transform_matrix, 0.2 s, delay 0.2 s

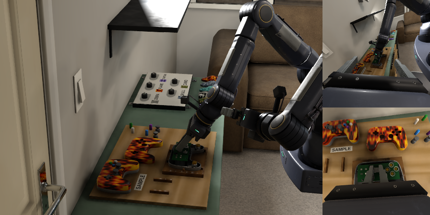R 521 81 894, 56 -1 -83, -1 -100 0, 15. L 323 346 1132, 44 -86 -26, -86 -31 -40, 110. Base. Camera 358 1631 1700, 13 -91 -39, -99 -15 1
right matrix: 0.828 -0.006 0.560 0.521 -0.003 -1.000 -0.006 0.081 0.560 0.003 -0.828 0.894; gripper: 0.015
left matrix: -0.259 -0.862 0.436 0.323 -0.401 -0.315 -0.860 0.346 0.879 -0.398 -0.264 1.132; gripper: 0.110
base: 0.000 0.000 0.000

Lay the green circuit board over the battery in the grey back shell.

right matrix: 0.829 -0.014 0.560 0.521 -0.009 -1.000 -0.011 0.082 0.560 0.004 -0.829 0.888; gripper: 0.000
left matrix: -0.259 -0.862 0.436 0.323 -0.403 -0.314 -0.860 0.346 0.878 -0.399 -0.266 1.132
